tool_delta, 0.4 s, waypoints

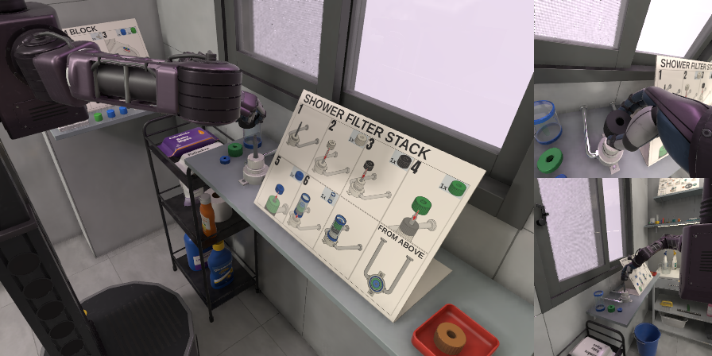R -51 409 831, 7 90 44, 100 -4 -8, 37, tips 13 13 105, 20 63 105, 5 62 105, -9 35 47, -18 35 43. Base. Camera 587, 0 58 81, 100 1 0

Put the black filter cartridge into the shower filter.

R489521518492499514486t501517497i499493499m500491498r501499501l501499500 B500501500
